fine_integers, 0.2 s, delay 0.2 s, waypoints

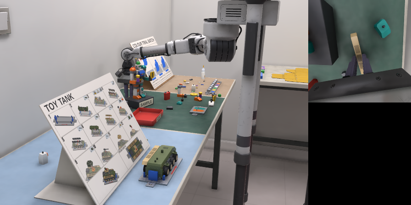R 755 -296 18, 0 0 -100, 100 0 0, 16. Base. Camera 5 1373 520, 33 -90 -28, -94 -34 1
75464,-29586,1782,22256,22157,-4,1640,0,0,0

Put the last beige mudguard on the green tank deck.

75457,-29497,9715,22365,22081,28,1443,-15,-54,9
